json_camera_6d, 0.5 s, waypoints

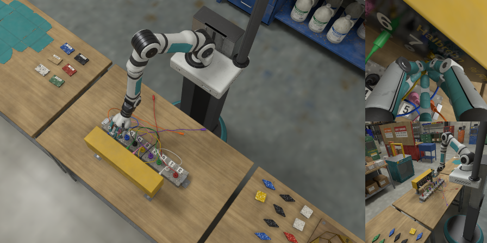R -370 83 1924, -45 79 42, -63 -61 48, 13, tips 0 -13 146, 10 -4 145, 6 10 145, -13 14 148, -18 -4 148. Base. Camera 1965, 6 -42 -90
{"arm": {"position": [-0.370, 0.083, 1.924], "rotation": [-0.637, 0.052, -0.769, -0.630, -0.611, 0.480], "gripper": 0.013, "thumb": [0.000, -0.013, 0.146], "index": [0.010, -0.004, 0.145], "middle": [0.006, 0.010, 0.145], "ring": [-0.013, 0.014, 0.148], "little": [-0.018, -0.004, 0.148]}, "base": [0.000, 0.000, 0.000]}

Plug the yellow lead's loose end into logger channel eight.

{"arm": {"position": [-0.376, 0.088, 1.924], "rotation": [-0.628, 0.039, -0.777, -0.632, -0.608, 0.480], "gripper": 0.000, "thumb": [0.000, -0.011, 0.146], "index": [0.009, -0.003, 0.145], "middle": [0.006, 0.009, 0.145], "ring": [-0.006, 0.009, 0.144], "little": [-0.009, -0.004, 0.145]}, "base": [0.000, 0.000, 0.000]}
